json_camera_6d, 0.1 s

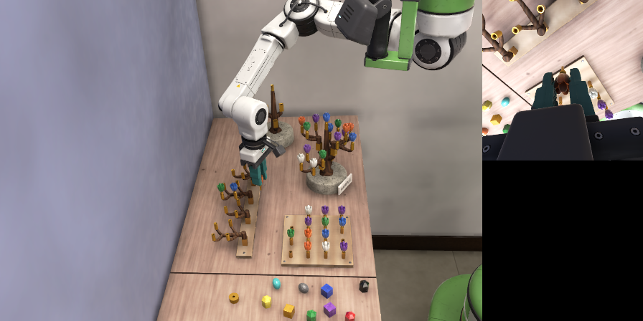R 53 51 1537, 12 79 60, 51 -56 65, 20. Base. Camera 1149, -10 -79 -60
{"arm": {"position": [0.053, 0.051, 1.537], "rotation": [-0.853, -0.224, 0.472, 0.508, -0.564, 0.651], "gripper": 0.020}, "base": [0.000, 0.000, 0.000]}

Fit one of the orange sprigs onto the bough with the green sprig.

{"arm": {"position": [0.017, 0.024, 1.573], "rotation": [-0.891, -0.180, 0.417, 0.438, -0.582, 0.685], "gripper": 0.000}, "base": [0.000, 0.000, 0.000]}
